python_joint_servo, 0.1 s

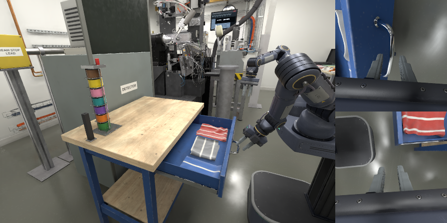R joints 55 38 86 120 -51 66 -37, 374 -145 932, 8 24 -97, 100 0 8, 24. L joints 40 47 21 144 -162 51 37, 363 236 736, 55 0 -83, -83 0 -55, 32. Torso joints 456. Base. Camera 396 1065 1247, 42 -83 -37, -90 -44 -3
right.servo_j([0.960, 0.660, 1.496, 2.091, -0.886, 1.156, -0.640])
right.gripper.move(0.024)
left.servo_j([0.691, 0.822, 0.374, 2.520, -2.829, 0.882, 0.652])
left.gripper.move(0.032)
torso.move(0.456)
base.move(0.000, 0.000, 0.000)

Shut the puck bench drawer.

right.servo_j([0.959, 0.661, 1.495, 2.092, -0.887, 1.156, -0.640])
left.servo_j([0.720, 0.881, 0.385, 2.486, -2.853, 0.911, 0.627])
